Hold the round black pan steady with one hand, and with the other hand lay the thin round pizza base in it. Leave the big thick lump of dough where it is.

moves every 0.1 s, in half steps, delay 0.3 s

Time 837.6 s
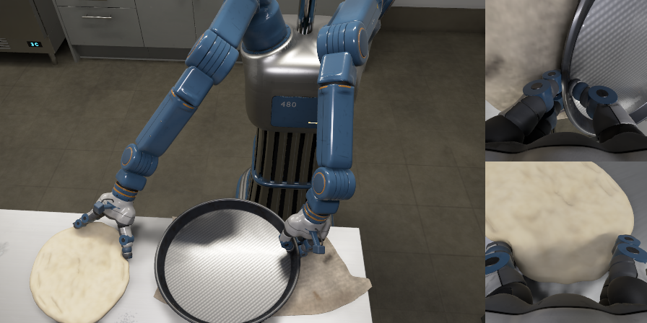C548 R414725389455567441417494556114t500420610i515572617m487581612e484636452 L534722381470595487407469483000t500513616i515491620m485491620e557628452

R495514502t500507504i500505498m498493504
R495512502503502503500t500504502i500507497m498495503
Rt500502501i500508497m498497502
R496510500t500505503i500503499m497494503
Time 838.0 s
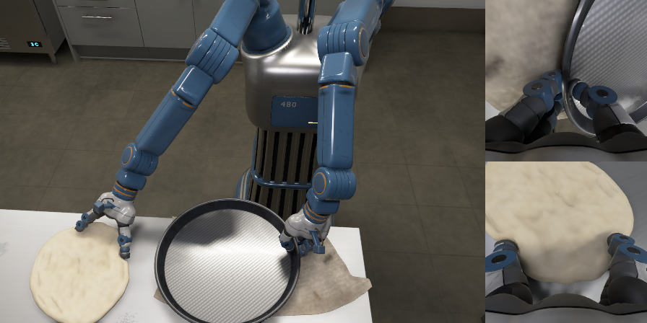C548 R414725389455567440417495556114t500424613i515564620m488577614e484635452 L534722381470595487407468483000t500513616i515491620m485491620e557628452

Rt500507504i500497501m497492504
R497508501t500513507i500489504m497487506
R497506501t500523509i500482505m497480508
R496506500503502503500t500530509i500477504m497473508
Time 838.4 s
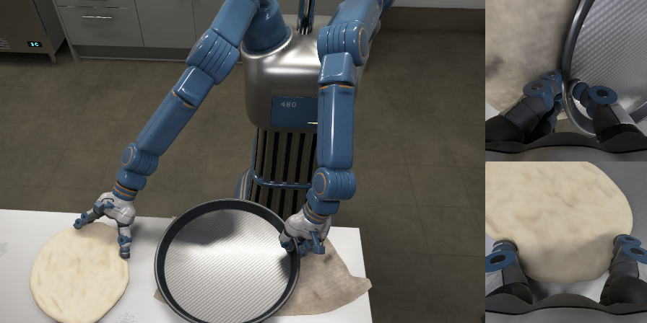C548 R414725389455567441417494556114t500423612i515572617m488577614e484635452 L534722380470595487407468483000t500513616i515491620m485491620e557628452

Rt500529508i500480502m498474507
R494510504t500527506i500485500m498476505
Rt500524504i500491499m498479503e512516498
R492512503505502504500t500522502m497480502
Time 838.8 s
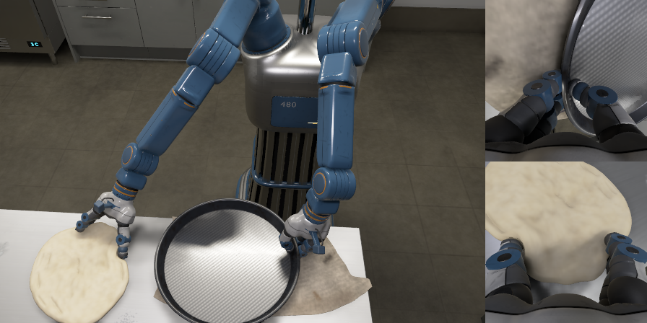C548 R414724388455566441417494556109t500431617i515557622m487569618e485635451 L534722380470595487407468483000t500513616i515491620m485491620e557628452

Rt500520500i500497499
Rt500522498i500491496m498478498
Rt500521494i500493496m498479497
Rt500520494i500494496m498480497
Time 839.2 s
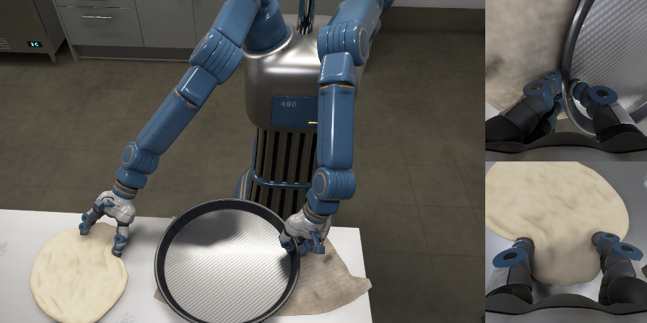C548 R414723388454566440417493556084t500444621i515542621m487559621e487635451 L534722380470595487407468483000t500513616i515491620m485491620e557628452

R494516504506502502500t500519493i500495497m497481496
R496514505506500502500t500517493i500494497m496480495
R495514507506500502500t500517494i500491497m496477495
R496512505504502501500t500512496i500494498m498481496
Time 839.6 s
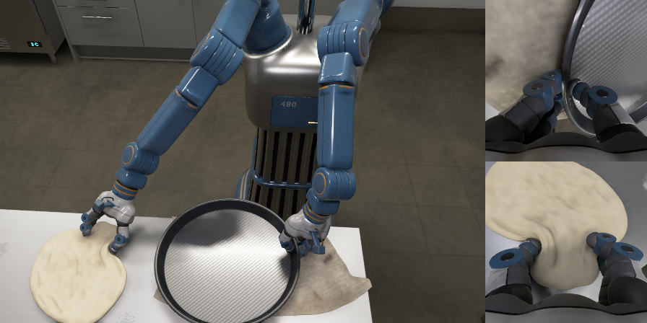C548 R414723388454566441418493556064t500456619i515535618m488550619e487635451 L534722380470595487407468483000t500513616i515491620m485491620e557628452

Rt500504499i500501501m498488499
R499510504502502501500t500497501i500508502m498494500
Rt500490501i500515502m496501500
R500510504502500501500t500493502i500511502m497498500
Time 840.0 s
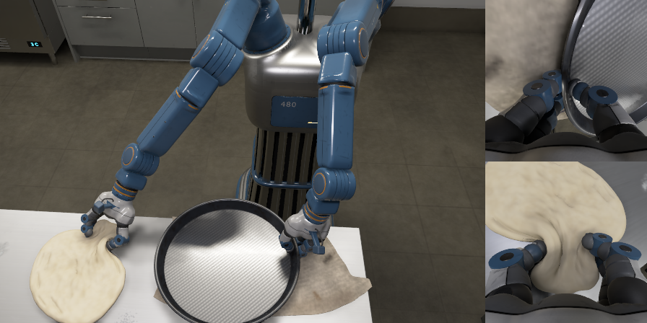C548 R413724388453566442418490556047t500466615i515528615m489542617e487636451 L534722380470595487407468483000t500513616i515491620m485491620e557628452

R500512504504500501500t500493501i500510501m497497500e510516497
Rt500499501i500500501m497498500
R502514501504500501500t500506499i500493499m498494499
R502514501505500504500t500514497i500486497m498488498
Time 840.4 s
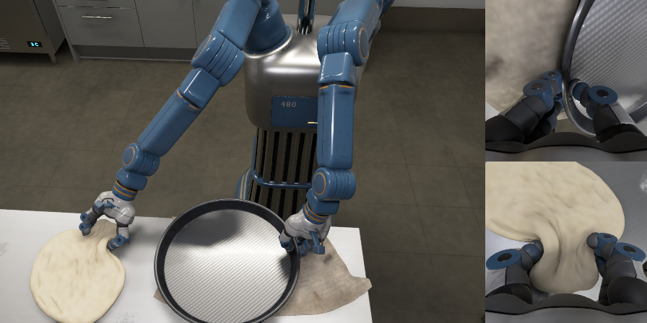C548 R413723388452566442418490556055t500462615i515535617m488544618e488636451 L534722380470595487407468483000t500513616i515491620m485491620e557628452

Rt500521493i500481494m498481496
Rt500522492i500482494m498478495
R496512505504500501500t500520492i500485495m498478494
R499508502504500501500t500515494i500489497m496478495
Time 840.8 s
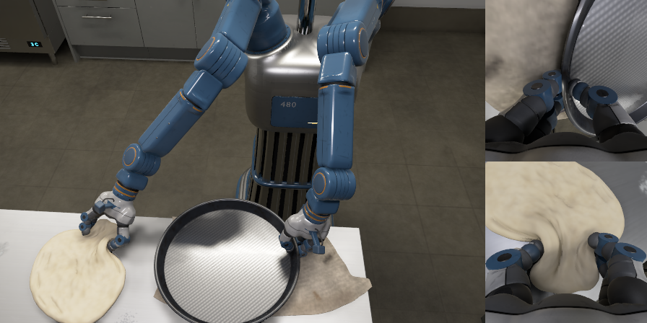C548 R414723388451566442418488556055t500462615i516535617m487545617e490637450 L534722380470595487407468483000t500513616i515491620m485491620e557628452

R502508501503500503500t500512496i500492498m496480495
Ri499493499m496481495
R503508503502500501500t500509497i499494499m496482495e511510500
R501508503t500509496i499493498m496482494e513512501
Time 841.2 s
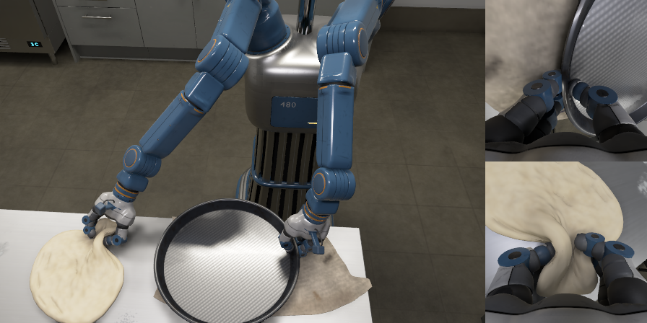C548 R413724389450566444418485556024t500480610i516518612m489535616e490638450 L534722380470595487407468483000t500513616i515491620m485491620e557628452

R502508501502502501500t500510496m496482494e511512500
R503508499501500503500t500510495i499493497e511514500
R502508501501500503500i499493497m496483494e514512502
R502508501504500501500t500509495i499492497m496483493e511514500
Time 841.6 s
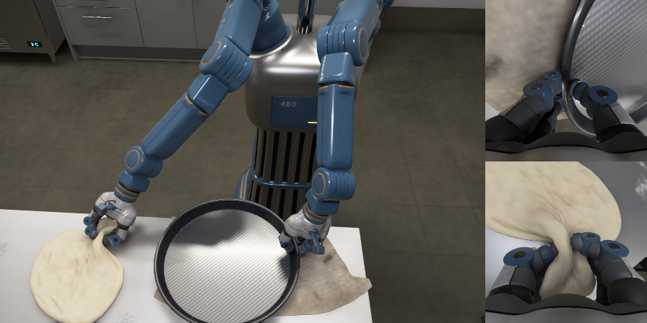C548 R413724389448566445419482555016t500483610i516514612m489530616e492640450 L534722380470595487407468483000t500513616i515491620m485491620e557628451

R502508501504500501500t500509495e506510500
R503508499503500503500t500509495i499492496m496483493
R503508499502500505500
R503508499503500503500t500509494i498492495
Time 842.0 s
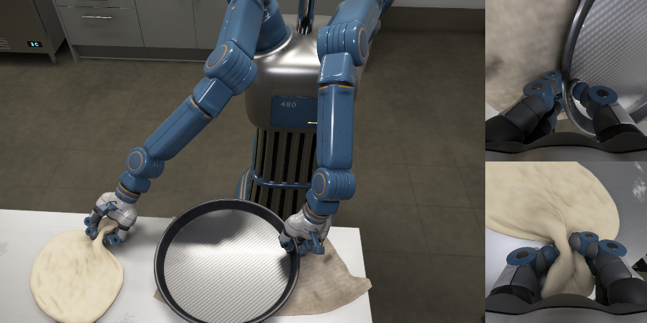C548 R413724389446565446419479555010t500486610i517512612m488526616e495642450 L534722380470595487407468483000t500513616i515491620m485491620e557628452

R503508499503500503500t500509494m497484492
Rm497483492e510514502
hold
R502506501501500498500t500509495i498492496
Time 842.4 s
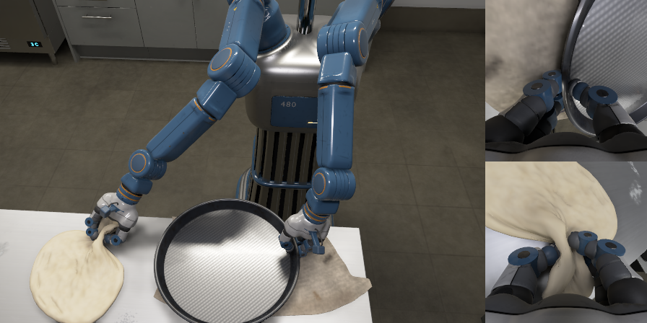C548 R413724389444564448420474555007t500488610i517511612m488525616e497644450 L534722380470595487407468483000t500513616i515491620m485491620e557628452

hold
hold
R504490500t500509494i498491495
R506468500t500510493m498484492
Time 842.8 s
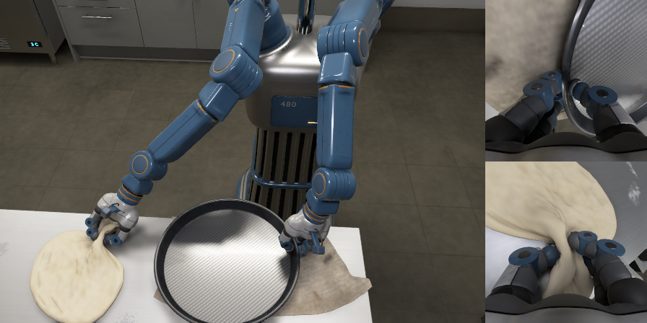C548 R413724389443564449421473554006t500488610i517511612m487523616e498645450 L534722380470595487407468483000t500513616i515491620m485491620e557628452

R508432497500500500500i498491494
R510404497t500509494i498492495m501488494
R514392497t500510493i498490494m501487493
R521394496
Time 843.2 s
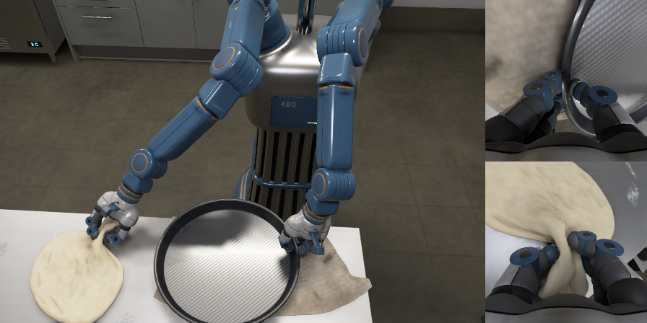C548 R414721388443565449420473554004t500489610i517510613m484520615e499642450 L534722380470595487407468483000t500513616i515491620m485491620e557628452

R531398493496496500500t500511493m502487493
R539400490492490503500
R546402486490488503500i498490493
R552408484487486501500t500511492m504488494
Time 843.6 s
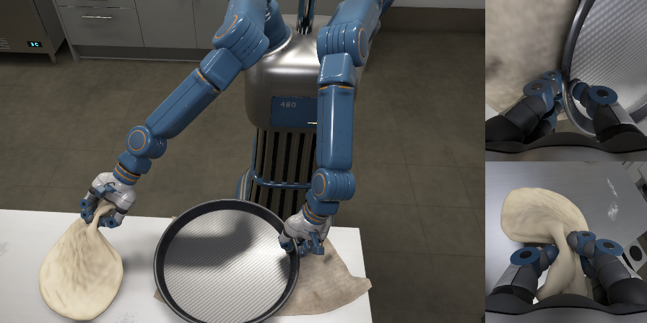C548 R417700387443565449420473554002t500489610i517509613m482519615e501621450 L534722380470595487407468483000t500513616i515491620m485491620e557628451

R555412481487486501500i498489493
R560414479487486501500t500511492
R569422478486486503500
R576434477486484503500i498489492m504488493
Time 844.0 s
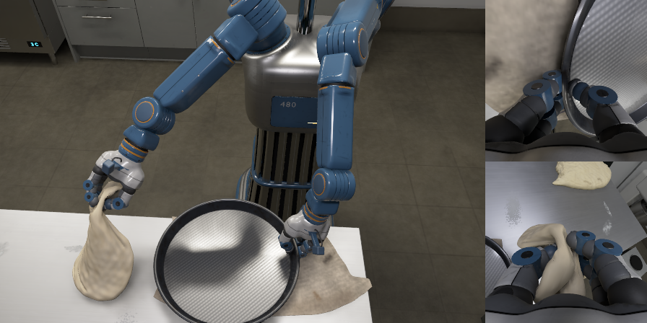C548 R427679384448560439416476549001t500490611i517509614m481517614e511607454 L534722380470595487407468483000t500513616i515491620m485491620e557628452

R585446471491482501500t500512491e537468526
R590458469496480499500e524462527
R594472471497478497500m504488493
R596484470499478497500
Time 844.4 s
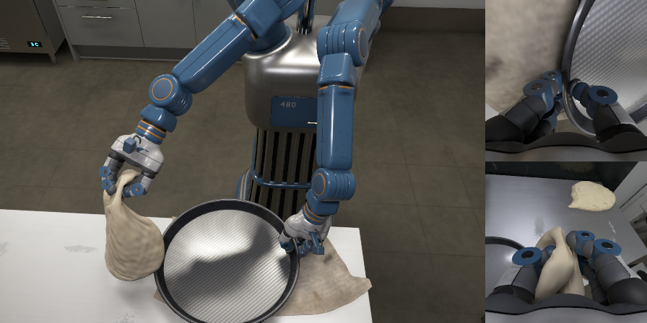C548 R442663379454553428411479541000t500490611i517509614m481516615e522599459 L534722380470595487407468483000t500513616i515491620m485491620e557628452

R597492468499480497500t500511492
R597498468499480497500i497489492
R591504472498480499500
R580516478499482497500i497488492
